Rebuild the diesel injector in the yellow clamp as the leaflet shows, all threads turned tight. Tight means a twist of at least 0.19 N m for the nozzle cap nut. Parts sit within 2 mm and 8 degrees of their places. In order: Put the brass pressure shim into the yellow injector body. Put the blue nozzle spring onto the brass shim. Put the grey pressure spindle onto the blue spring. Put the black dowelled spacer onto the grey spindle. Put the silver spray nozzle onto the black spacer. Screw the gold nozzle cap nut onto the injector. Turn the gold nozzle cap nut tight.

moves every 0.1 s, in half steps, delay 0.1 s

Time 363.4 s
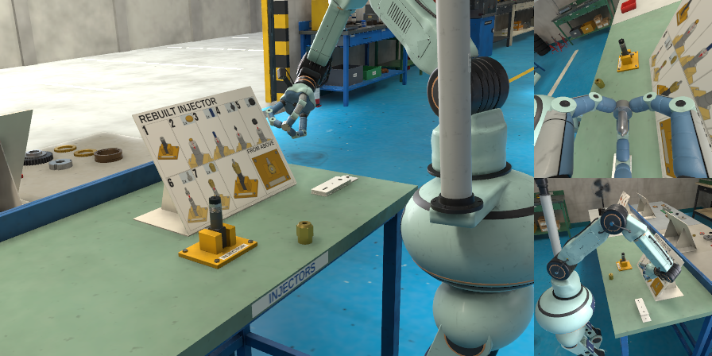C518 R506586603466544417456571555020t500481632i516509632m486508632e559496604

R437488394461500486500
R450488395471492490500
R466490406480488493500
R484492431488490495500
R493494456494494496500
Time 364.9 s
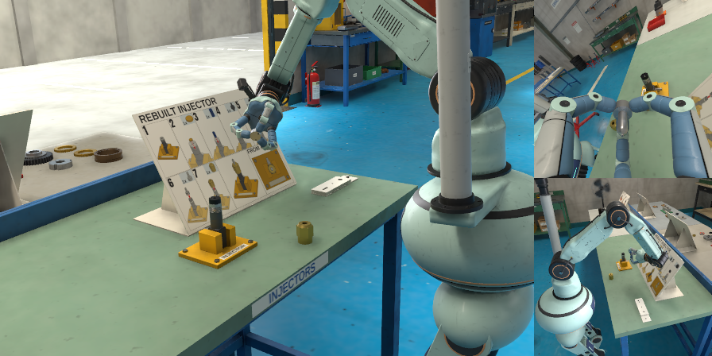C518 R489581566486530406452581533020t500481632i516509632m485508632e542498591

R477494459544458533500
R478494461544456535500
R478496461540454534500
R478496461538452534500
R480496461538452536500
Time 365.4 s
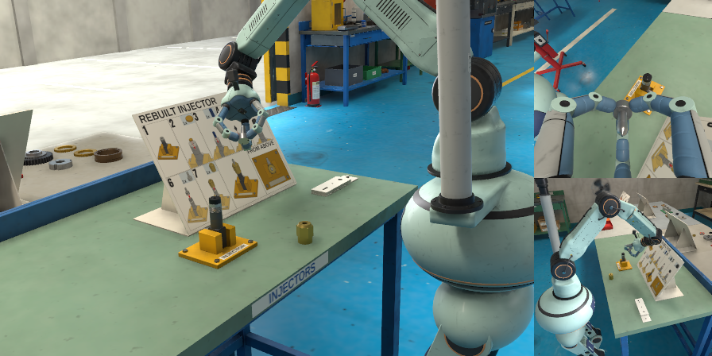C518 R483581556507563423417547531020t500481632i516509632m485508632e540489575

R479498459536450536500
R479500459534448534500
R479502459532448532500
R479504459530446532500
R479506459528446530500
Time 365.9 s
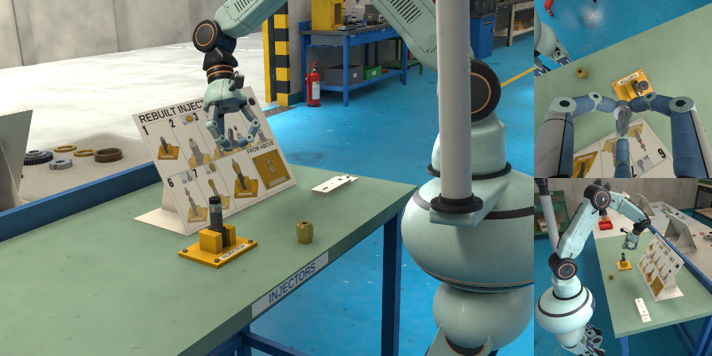C518 R477582545513588454401512495020t500481632i516509632m485508632e542483560

R479508459528444528500
R481512459528442526500
R481518459526440526500
R482524463524440525500
R484530465523440521500
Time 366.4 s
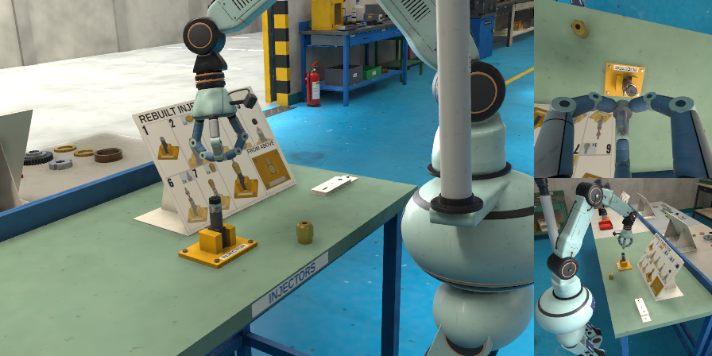C518 R472586535506598483418495444020t500481632i516508632m485508632e543480548

R486542469521442517500
R491552477517452511500
R493548486512468503500
R498534494506488500500
R500516500
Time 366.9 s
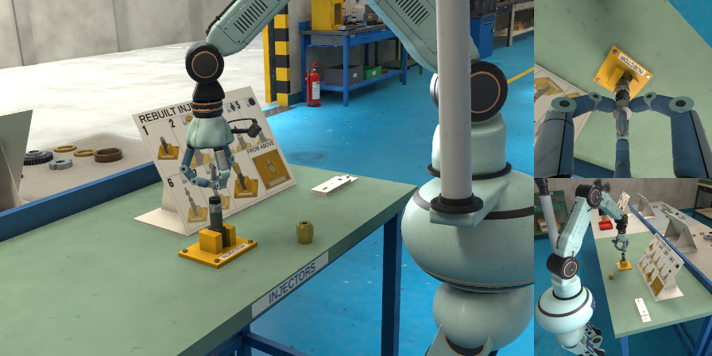C518 R468598529500600500449500414020t500481632i516508632m485508632e538483540

R502506502500500500500
hold
hold
R498502498500502496500
R498506498500502494500
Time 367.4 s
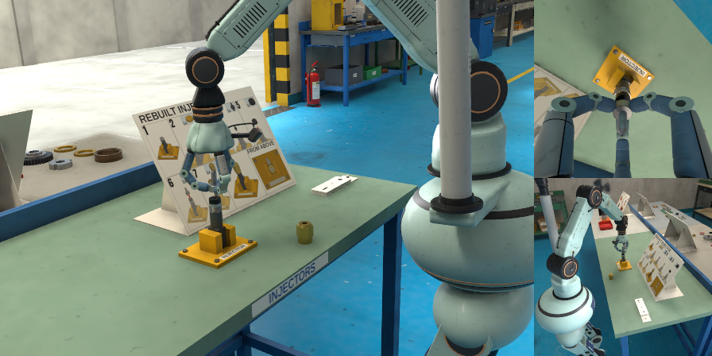C518 R469599529500600500449500414020t500481632i516508632m485508632e537484540

R498512500500500496500
R500516500
R500514500i495495496m504496497
R500512500
hold
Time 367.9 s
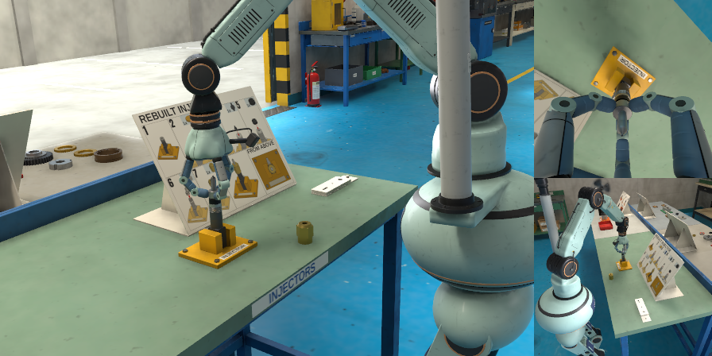C518 R468603529503600500449501414020t500481632i516508632m485507632e535487539

hold
hold
hold
Rt500503499i497498499m502498499
Rt500500501i499500500m501500500
Rt500498500i502501500m498501500
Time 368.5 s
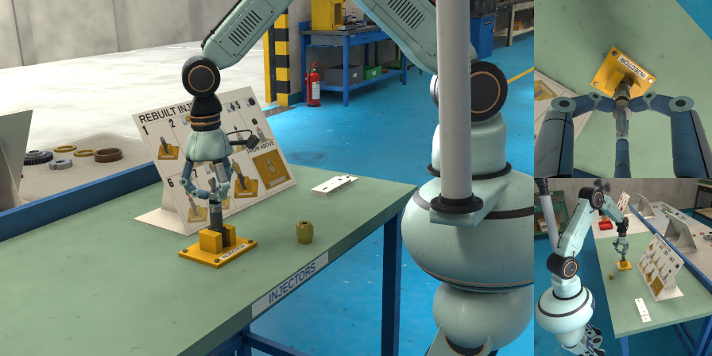C518 R468603529503600500449501414020t500481632i517508632m485507632e534487539

Rt500496500i504502500m496502500
R500502500t500494500i505503500m493504500
Ri504503500m494504500
Rt500498500
hold
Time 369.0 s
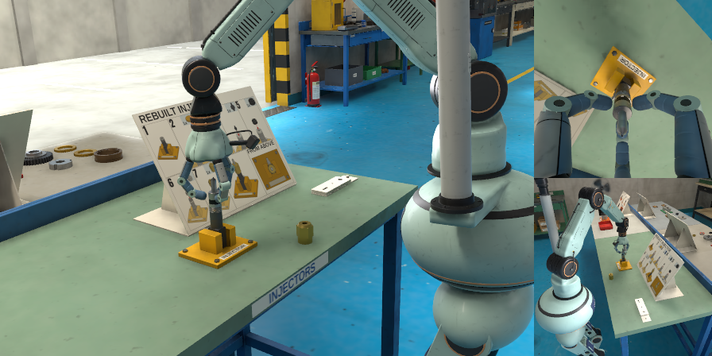C518 R468603529503600500449501414032t500474633i521511632m479511632e534487539

hold
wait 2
R500486500t500495500i505504500m496503500
R500472500
R500462500
R500458500
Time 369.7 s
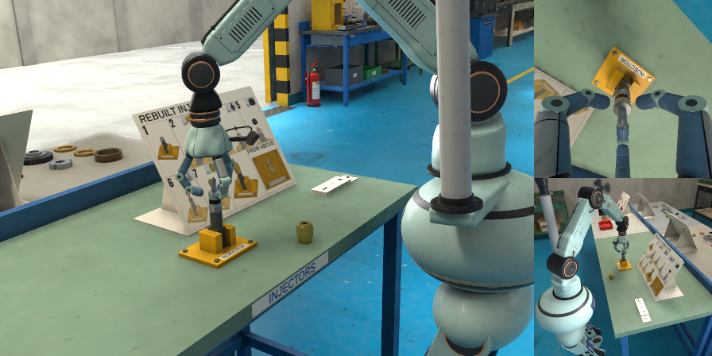C518 R468600529502600500449501414042t500471632i525515632m475514632e536486539

R500452500
R508450502500496498500
R536462506500486498500
R565476512500472500500
R587490517498452500500
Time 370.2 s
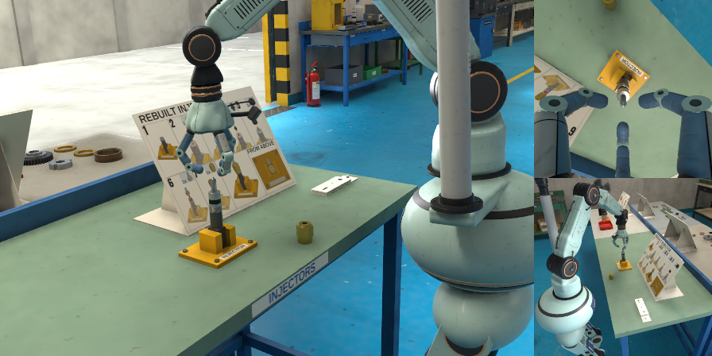C518 R472589530503600500453502412046t500469632i527516632m474515632e543480540

R599502518498434500500
R599514518498428500500
R595522518498426500500
R591534518498426500500
R583548517500428500500
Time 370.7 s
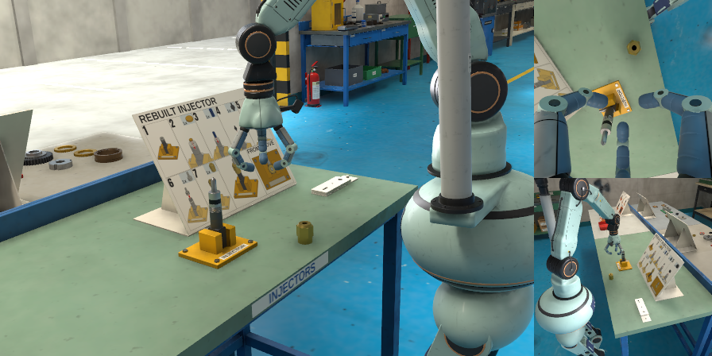C518 R497590534501600500510500401046t500469632i527516632m474515632e560469543

R569566514500426500500
R555580509498428500500
R534586506498442500500
R522588505500454500500
R512568501500474502500
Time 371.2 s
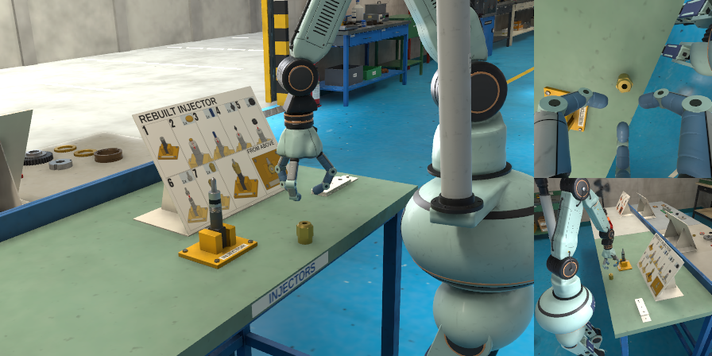C518 R514609537500600500568499427046t500469632i527516632m474515632e556471544

R504542500500490502500
R502520500
hold
hold
hold
